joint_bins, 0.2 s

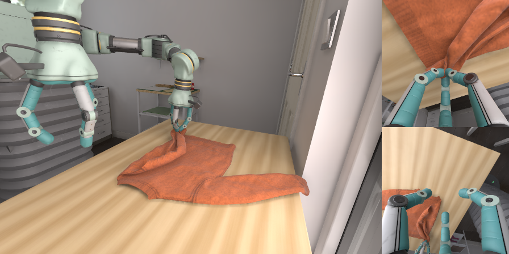R joints 98 31 -95 88 -118 109 32, 549 -161 921, 0 0 -100, -98 17 0, 61, tips 0 -39 146, 33 19 146, -33 19 146. L joints 90 40 -102 86 -115 98 -67, 532 254 811, -9 0 -100, 13 -99 -1, 1, tips 0 7 147, 6 -6 148, -9 -5 147. Torso joints 287. Base. Camera 869 -364 1050, -39 86 -32, 90 43 5

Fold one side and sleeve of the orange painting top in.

128 128 128 128 128 128 128 109 128 128 128 128 128 128 128 128 128 127 127 127 127 130 131 131 73 128 128 128 128 128 128 128 128 128 128 128 128 128
